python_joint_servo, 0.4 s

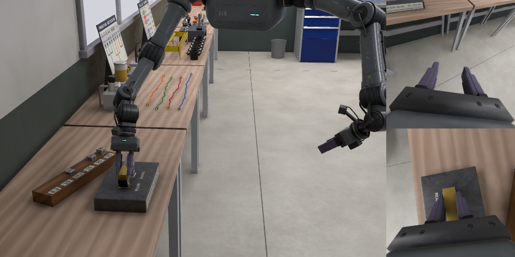R joints 35 15 -25 44 -30 -36 -150, 679 -245 110, 48 13 -86, 26 -96 0, 28. L joints 82 50 -148 59 -15 72 -164, 416 417 201, -26 -72 -64, -94 35 0, 56. Torso joints 695. Base. Camera 2002 509 871, -87 -32 -37, -35 94 0
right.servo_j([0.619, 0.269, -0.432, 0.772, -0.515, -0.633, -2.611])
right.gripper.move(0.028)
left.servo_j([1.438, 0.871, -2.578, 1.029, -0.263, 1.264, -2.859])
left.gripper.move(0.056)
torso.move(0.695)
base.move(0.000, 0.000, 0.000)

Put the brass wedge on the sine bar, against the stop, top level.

right.servo_j([0.619, 0.267, -0.432, 0.768, -0.514, -0.632, -2.611])
right.gripper.move(0.052)
left.servo_j([1.439, 0.872, -2.578, 1.031, -0.264, 1.263, -2.859])
